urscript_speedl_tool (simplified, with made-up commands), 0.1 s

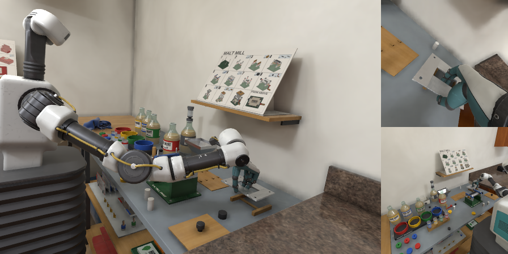R 223 398 819, 0 100 0, 79 0 62, 35, tips 15 22 124, 24 72 125, 6 72 125, -10 42 56, -22 42 51. Base. Camera 471, 2 22 98, 100 -8 0

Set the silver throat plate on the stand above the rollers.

speedl(in_tool([0.040, -0.024, -0.045, 0.04, -0.02, -0.07]), a=5)
rq_move(202)
set_thumb([0.000, 0.000, 0.000])
set_index([0.000, 0.000, 0.000])
set_middle([0.000, 0.000, 0.000])
set_ring([0.000, 0.000, 0.000])
set_little([0.000, 0.000, 0.000])
set_base([0.000, 0.000, 0.00])
